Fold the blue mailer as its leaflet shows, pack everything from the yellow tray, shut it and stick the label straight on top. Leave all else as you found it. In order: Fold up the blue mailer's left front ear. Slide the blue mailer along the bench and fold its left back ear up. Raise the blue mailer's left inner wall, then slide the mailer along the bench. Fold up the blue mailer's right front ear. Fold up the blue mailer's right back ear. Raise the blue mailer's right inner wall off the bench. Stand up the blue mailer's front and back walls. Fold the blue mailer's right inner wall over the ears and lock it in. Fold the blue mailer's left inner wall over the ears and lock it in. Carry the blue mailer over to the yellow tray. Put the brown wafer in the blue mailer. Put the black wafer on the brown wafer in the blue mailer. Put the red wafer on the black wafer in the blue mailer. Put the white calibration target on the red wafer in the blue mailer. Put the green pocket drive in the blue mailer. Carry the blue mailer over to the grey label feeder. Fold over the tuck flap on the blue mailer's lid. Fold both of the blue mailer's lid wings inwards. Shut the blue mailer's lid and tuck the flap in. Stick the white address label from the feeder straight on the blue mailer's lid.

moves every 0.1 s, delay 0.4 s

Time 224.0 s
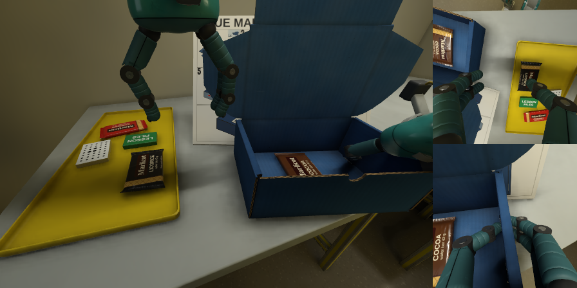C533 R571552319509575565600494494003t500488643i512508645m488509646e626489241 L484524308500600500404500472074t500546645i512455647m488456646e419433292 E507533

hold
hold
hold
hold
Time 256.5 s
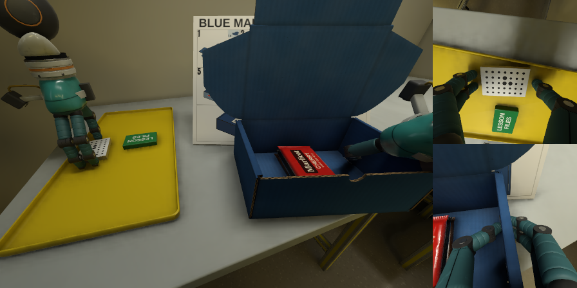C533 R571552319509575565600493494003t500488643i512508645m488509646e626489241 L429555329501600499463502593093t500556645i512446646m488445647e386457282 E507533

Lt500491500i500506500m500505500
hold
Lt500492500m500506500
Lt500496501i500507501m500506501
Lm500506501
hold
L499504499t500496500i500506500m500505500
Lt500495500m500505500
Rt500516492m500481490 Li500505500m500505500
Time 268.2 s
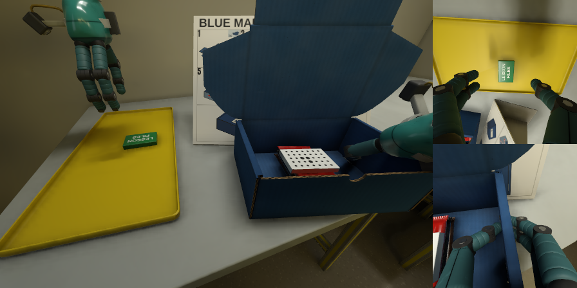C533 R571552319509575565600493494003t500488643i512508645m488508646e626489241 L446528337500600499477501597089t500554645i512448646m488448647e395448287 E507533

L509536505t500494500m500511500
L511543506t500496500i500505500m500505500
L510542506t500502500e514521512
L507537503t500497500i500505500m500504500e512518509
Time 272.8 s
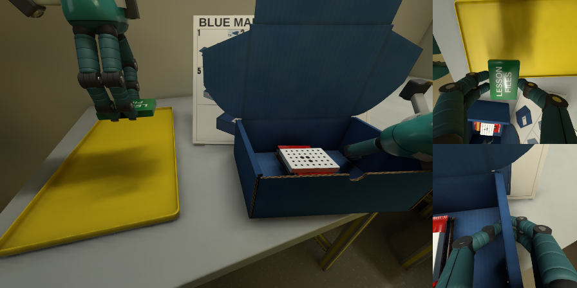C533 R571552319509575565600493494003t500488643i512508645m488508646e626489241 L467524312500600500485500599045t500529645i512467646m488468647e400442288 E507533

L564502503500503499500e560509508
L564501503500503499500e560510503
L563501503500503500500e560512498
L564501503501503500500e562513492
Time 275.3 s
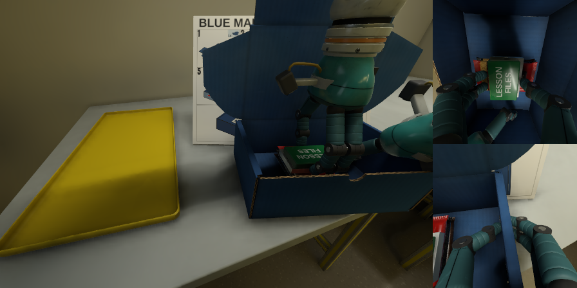C533 R571552319509575565600493494003t500488643i512508645m488508646e626489241 L539544310500600500497500600057t500536645i512462647m488462647e469463295 E507533

L500498500
L500492500
L500483500
L500475500
L500471500
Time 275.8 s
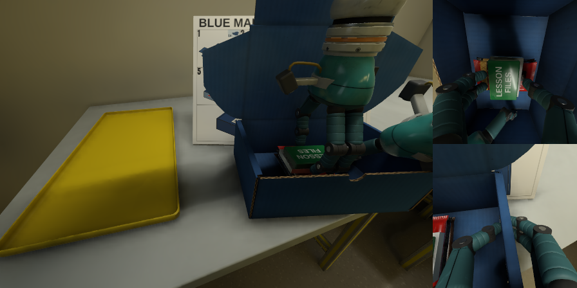C533 R571552319509575565600493494003t500488643i512508645m488508646e626489241 L539544310500600500497500600060t500539645i512462647m488462647e469463295 E507533

L497475499501505503500e500481497
L491484497505515506500
L487491496508522509500
L485493496509524510500
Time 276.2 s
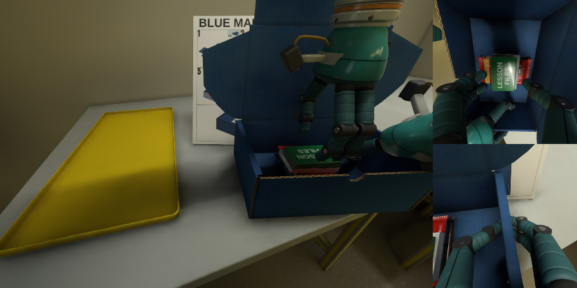C533 R571552319509575565600493494003t500488643i512508645m488508646e626489241 L539536310500600501497500600060t500539645i512462647m488462647e468459295 E507533

L485494496508525509500
L485496496508525509500e498485497
L484497497509524510500e499484496
L484499498509524510500e498486497
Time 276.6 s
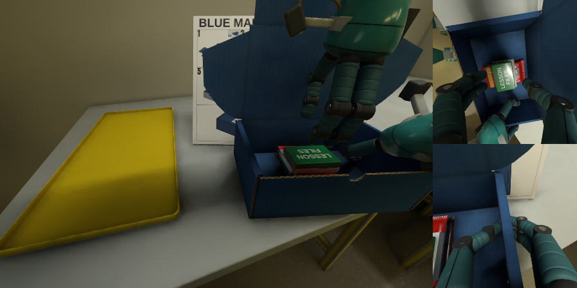C533 R571552319509575565600493494003t500488643i512508645m488508646e626489241 L534529309492599510521492597060t500539645i512462647m488462647e468451294 E507533

L483502499508524510500e496489498
L483503500508525510500e496490498
L483504501509524509500e496490498
L484506500509524509500e496491499
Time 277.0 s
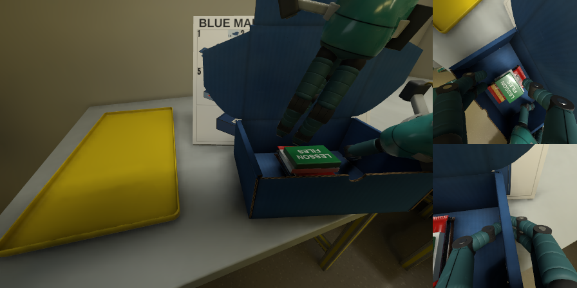C533 R571552319509575565600493494003t500488643i512508645m488508646e626489241 L527527309484595527557486581060t500539645i512462647m488462647e467445293 E507533

L484506501508524509500e496492499
L483506501508524510500
L483505501508524509500
L483506501508524509500
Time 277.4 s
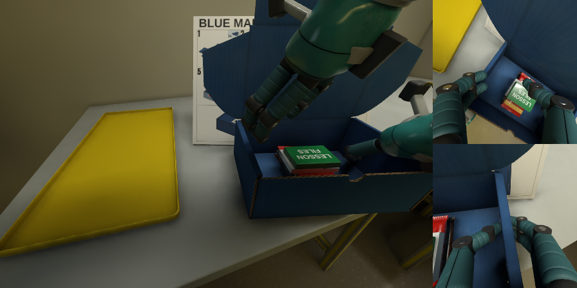C533 R571552319509575565600493494003t500488643i512508645m488508646e626489241 L520529309485588545584488552060t500539645i512462647m488462647e465440292 E507533

L487505501507519507500
L494503500503509504500
hold
hold
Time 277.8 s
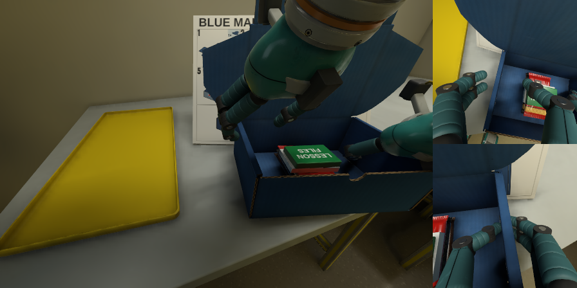C533 R571552319509575565600493494003t500488643i512508645m488508646e626489241 L513531310493580560599497517060t500539645i512462647m488462647e463436292 E507533

L499509502t500496500i500504500m500504500
L497520504t500495500i500505500m500505500
L498526505t500495500i500505500m500505500
L499528506t500495500i500505500m500505500
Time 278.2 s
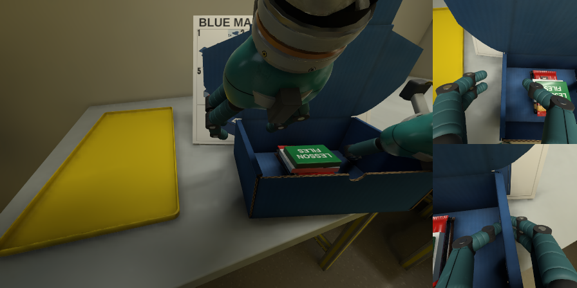C533 R571552319509575565600493494003t500488643i512508645m488508646e626489241 L510532310496577564600502504060t500539645i512462647m488462647e462435292 E507533

L500527506t500495500i500505500m500506500
L500523505t500495500i500505500m500506500
L500517504t500495500i500505500m500506500
L499512503t500495500i500505500m500506500
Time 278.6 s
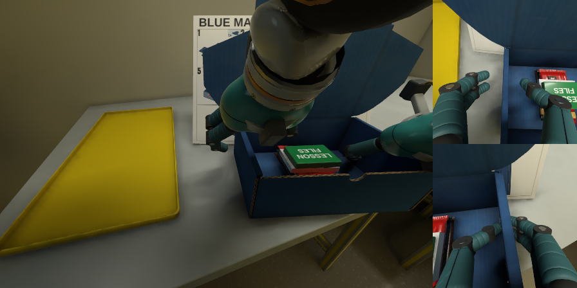C533 R571552319509575565600493494003t500488643i512508645m488508646e626489241 L510541312496577564600502504051t500534645i512466647m488466647e463441293 E507533

L500507501t500495500i500505500m500506500
L500505499t500495500i500505500m500506500
Lt500495500i500505500m500506500
Lt500495500i500505500m500506500
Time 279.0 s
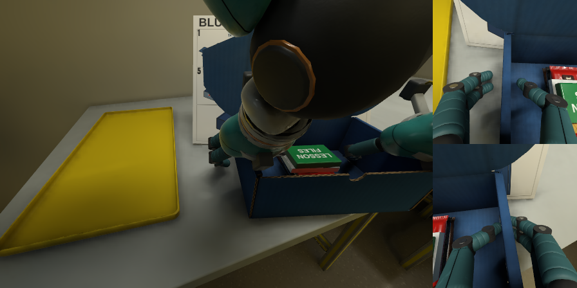C533 R571552319509575565600493494003t500488643i512508645m488508646e626489241 L509550314496577564600502504038t500528645i512472647m488473647e465449295 E507533

Lt500495500i500505500m500506500
Lt500495500i500505500m500506500
Lt500495500i500505500m500506500
Lt500495500i500505500m500506500
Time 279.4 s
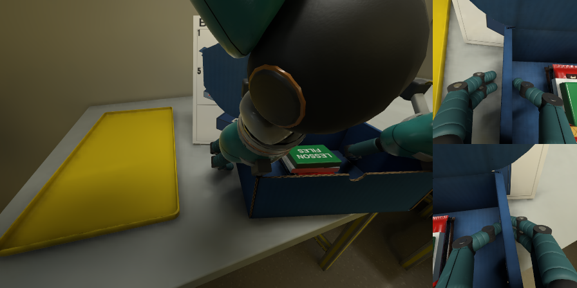C533 R571552319509575565600493494003t500488643i512508645m488508646e626489241 L509551314496577564600501504026t500522645i512478647m488480647e465451295 E507533

Lt500495500i500505500m500506500
Lt500495500i500505500m500506500
Lt500501500i500506500m500502499
Li500506500m500501499
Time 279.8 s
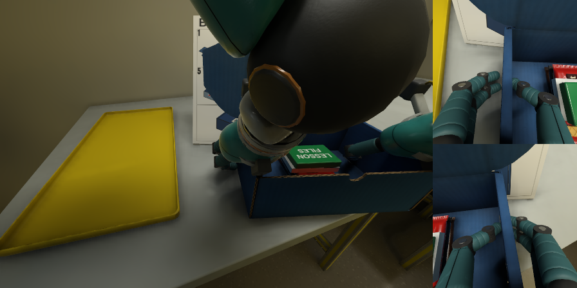C533 R571552319509575565600493494003t500488643i512508645m488508646e626489241 L509551314496577564600501504013t500516645i512484647m488487647e465451295 E507533

L500500501t500498499i500501499m500503498
Lt500488496i500505497m500509497
Lt500480491i500512494m500516494
Lt500476488i500518492m500520491
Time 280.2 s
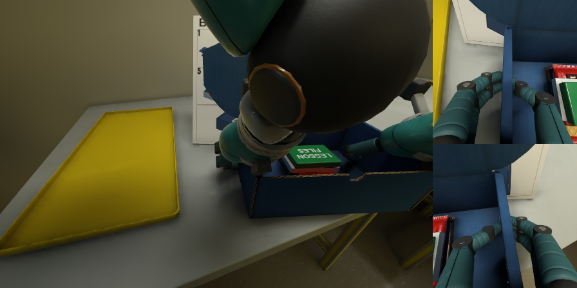C533 R571552319509575565600493494003t500488643i512508645m488508646e626489241 L509551314496577564600502504007t500514646i512489647m488490648e465451295 E507533

Lm500520490
hold
hold
L500499500
hold
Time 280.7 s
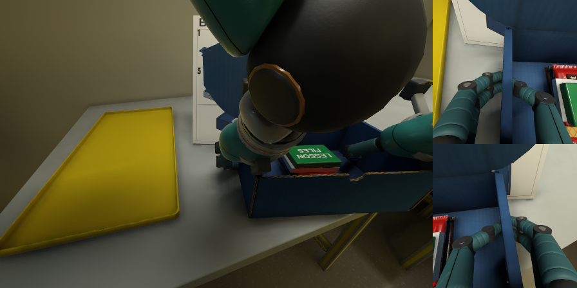C533 R571552319509575565600493494003t500488643i512508645m488508646e626489241 L509551314496577564600502504003t500512645i512491646m488491647e465451295 E507533

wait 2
R500498500 L500497500
R500496500 L500495500
R500492501 L500492500
R500489501 L500490499
R500487501 L500487499
R500488500 L500487499
R500491501 L500490500
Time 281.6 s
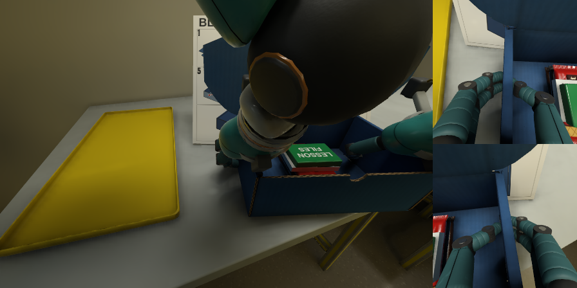C533 R571551319509575565600493494003t500488643i512508645m488508646e626489241 L509550315496577564600502504003t500512645i512491646m488491647e465450295 E507533

R500494501 L500494500
hold
Rt500516493i500487494m500480490
R500499500
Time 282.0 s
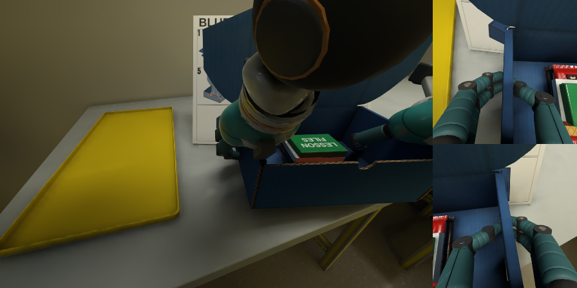C533 R571546319509575565600494494003t500488643i512508645m488508646e627486241 L509545314496577564600502504003t500512645i512491646m488491647e464446295 E507533

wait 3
R500499499
R500497499
L500499499
hold
hold
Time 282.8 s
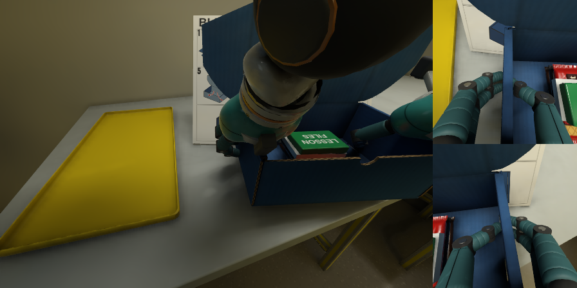C533 R571545320509575565600494494003t500487644i512508645m488508646e627485241 L509544315496577564600502504003t500512645i512491646m488491647e463445295 E507533

hold
E491499
E469497
E443495
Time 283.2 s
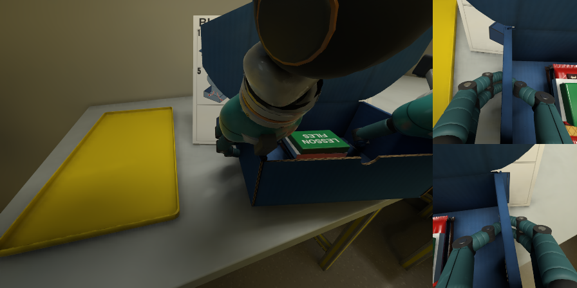C533 R571544319509575565600494494003t500487644i512508645m488508646e627485241 L509544314496577564600502504003t500512645i512491646m488492647e463445295 E507533

E430493
E439494
hold
hold
hold
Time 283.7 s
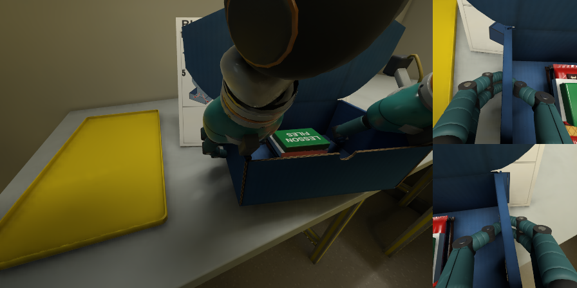C533 R561544327502575566600494505003t500487644i512508645m488508646e625485255 L500544315489577563599502515003t500512645i512491646m488492647e457445290 E501533

hold
hold
hold
hold
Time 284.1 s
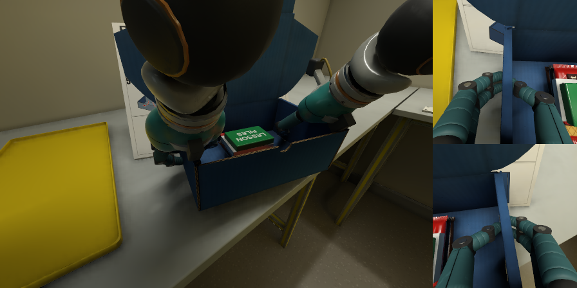C532 R540545337488575565597494525003t500487644i512508645m488508646e618485280 L483544314476577560594502535003t500512645i512491646m488492647e445445280 E489531

hold
B500498501
B499495502
B498492503
B498489503
B498486504
B498483506
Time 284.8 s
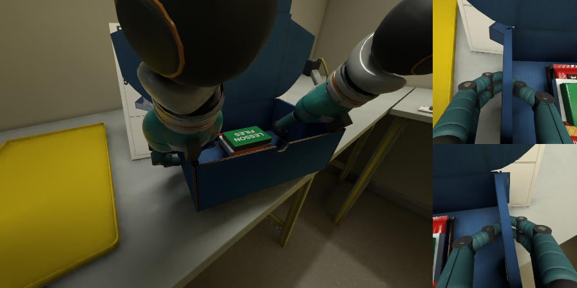C531 R540545338488575565596493526003t500487644i512508645m488508646e617485281 L483544313476577559593501536003t500512645i512491646m488492647e445445280 E489531

B497481507
B496479507
B496476508
B496474509
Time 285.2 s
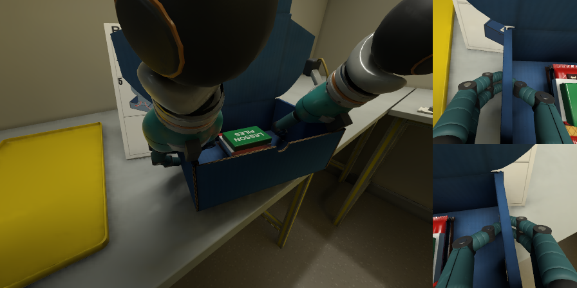C531 R540545338488575565596493526003t500487644i512508645m488508646e617485281 L483544313476577559593501536003t500512645i512491646m488492647e444445280 E489531

B496472509
B495470510
B495468511
B495466512
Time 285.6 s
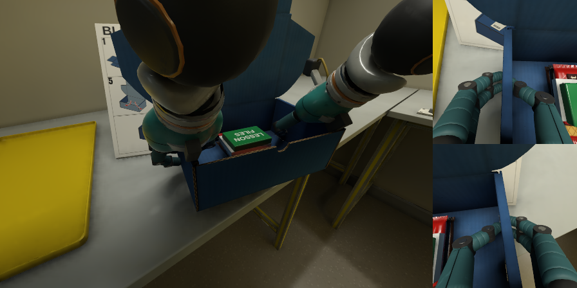C531 R540545338488575565596493526003t500487644i512508645m488508646e616485281 L483544314476577559593501536003t500512645i512491646m488492647e444445280 E489531

B495465511
B494464512
Rt500517492i500488495 B494463513
B494462513
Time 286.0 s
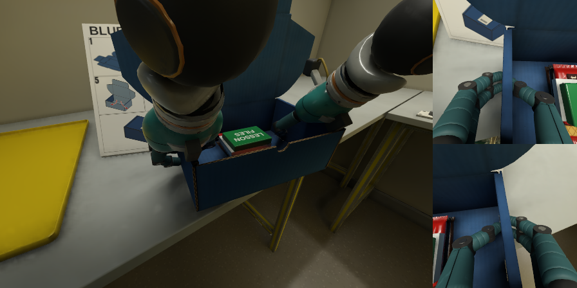C531 R540545338488575565596493526003t500487644i512508645m488508646e616485280 L483544313476577559593502536003t500512645i512491646m488492647e444445280 E489531

B494461513
B494461513
B494460513
B494461513
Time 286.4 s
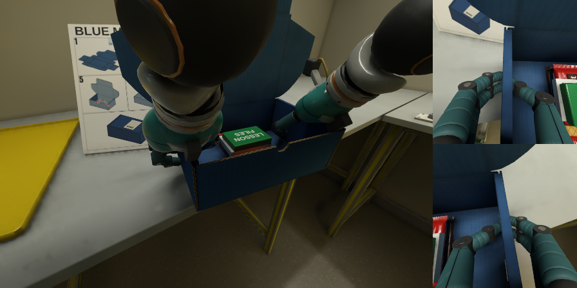C531 R540545338488575565596493526003t500487644i512508645m488508646e616485280 L483544313476577559593501536003t500512645i512491646m488492647e443445280 E489531

B494461514
B494461513
B494462513
B494463513
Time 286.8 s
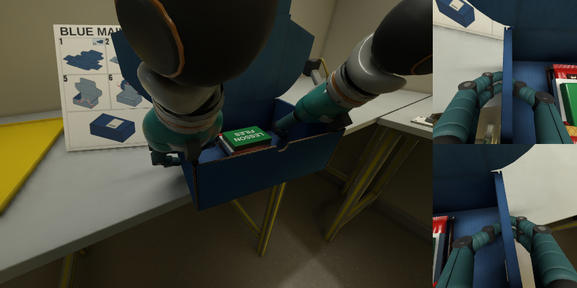C531 R540545338488575565596493526003t500487644i512508646m488508646e616485280 L483544313476577559593502536003t500512645i512491646m488492647e443445280 E489531

B494464512
B494465511
B495466511
B495467511
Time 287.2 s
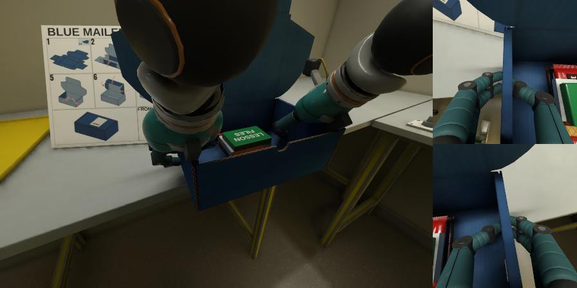C531 R540545338488575565596494526003t500487644i512508646m488508646e616485280 L483544313476577559593502536003t500512645i512491646m488492647e443445280 E489531

B495469511
B495472510
B496474509
B496475508
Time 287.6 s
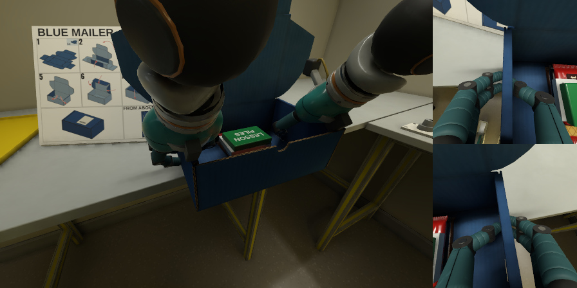C531 R540545338488575565596494526003t500487644i512508646m488508646e616485280 L483544313476577559593502536003t500512645i512491646m488492647e443445280 E489531

B497477508
B497480507
B497483506
R499499499 B498486504
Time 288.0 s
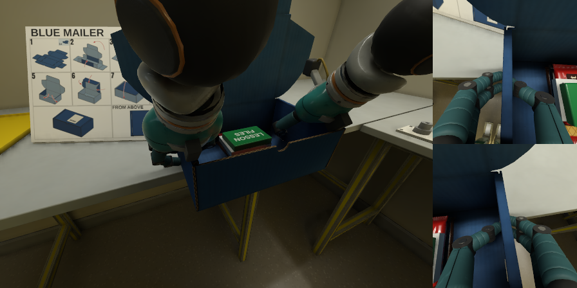C531 R540545338488575565596494526003t500487644i512508646m488508646e616485281 L483544313476577559593502536003t500512645i512491646m488492647e444445280 E489531

B498489504
B498492503
B499494502
hold
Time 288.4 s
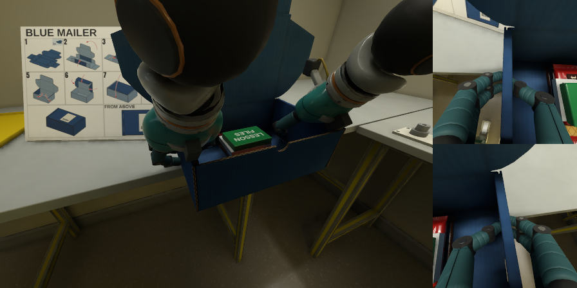C531 R540545338488575565596494526003t500487644i512508646m488508646e617485281 L482544313476577559593502536003t500512645i512491646m488492647e444445280 E489531

B501498501
B502497501
B504494502
B507490503
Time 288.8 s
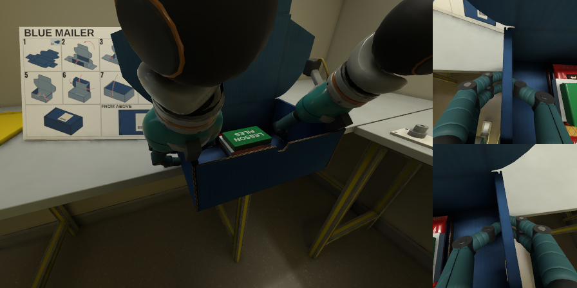C531 R540545337488575565596494526003t500487644i512508646m488508646e617485281 L483544313476577559593502536003t500512645i512491646m488491647e445445280 E489531

B510486504
B512483504
B514480505
B516478506
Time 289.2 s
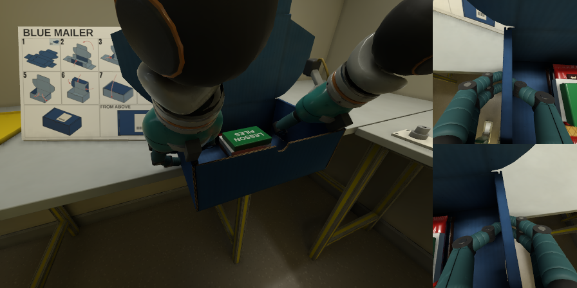C531 R540545337488575565596493526003t500487644i512508646m488508646e617485280 L483544314476577559593501536003t500512645i512491646m488491647e445445280 E489531

B518475508
B519473508
B521470509
B523468509
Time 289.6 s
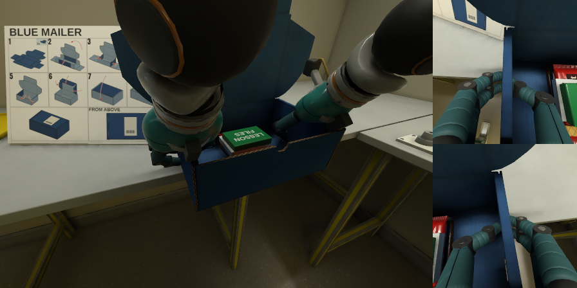C531 R540545337488575565596493526003t500487644i512508646m488508646e617485280 L483544313476577559593501536003t500512645i512491646m488491647e444445279 E489531

B525466510
B526465510
B526464511
B527463511
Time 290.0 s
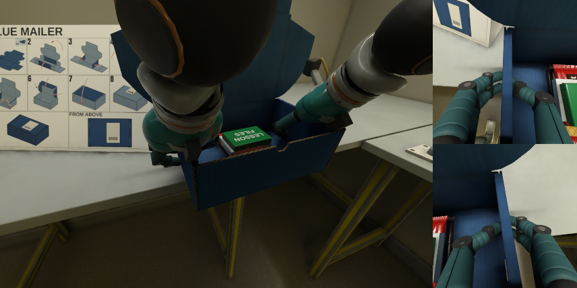C531 R540545338488575565596493526003t500487644i512508646m488508646e616485279 L483544314476577559593501536003t500512645i512491646m488491647e444445279 E489531

B528461511
B527461511
B528461511
B528462511
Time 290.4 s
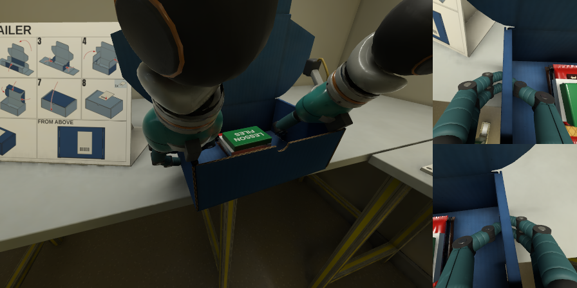C531 R540545337488575565596493526003t500487644i512508646m488508646e616485278 L483544313476577559593502536003t500512645i512491646m488491647e444445278 E489531

B527463511
B526464511
B526464510
B525466509
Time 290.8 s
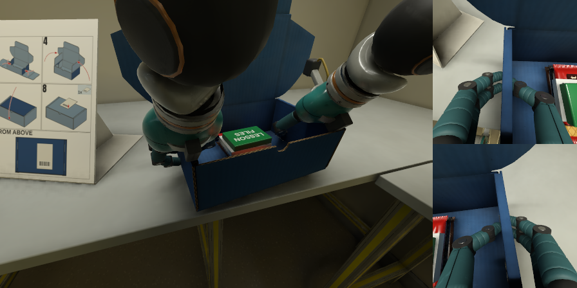C531 R540545337488575565596494526003t500487644i512508646m488508646e616485278 L482544313476577559593502536003t500512645i512491646m488491647e443445278 E489531

B523468509
B522469509
B520471509
B519474508
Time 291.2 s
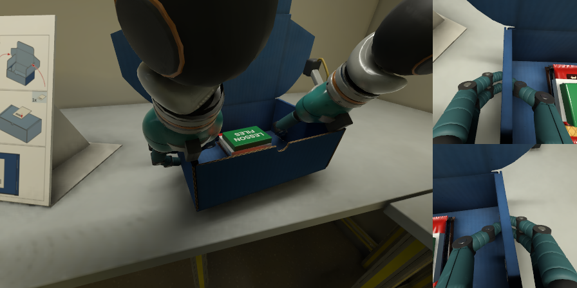C531 R540545337488575565596494526003t500487644i512508646m488508646e616485279 L483544313476577559593502536003t500512645i512491646m488491647e444445279 E489531

B517477506
B515480505
B512483505
B510486505
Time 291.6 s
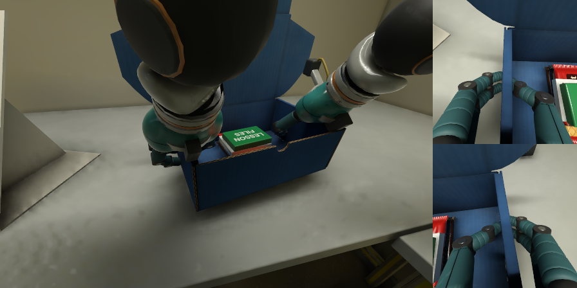C532 R540545337488575565596494526003t500487644i512508646m488508646e616485279 L482544313476577559593502536003t500512645i512491646m488491647e444445279 E489531

L500499499 B508489504
B506492502
B503495501
hold
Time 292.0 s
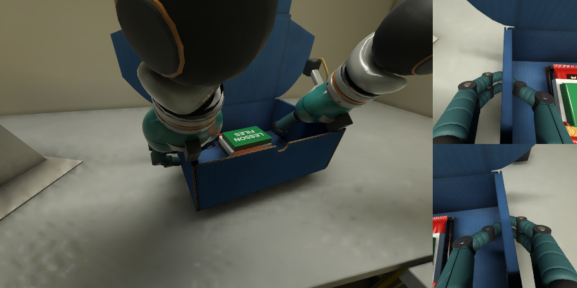C532 R540545337488575565596494526003t500487644i512508646m488508646e617485280 L482544313476577559593502536003t500512645i512491646m488491647e444445279 E489531

Li500517491m500519491
hold
hold
hold
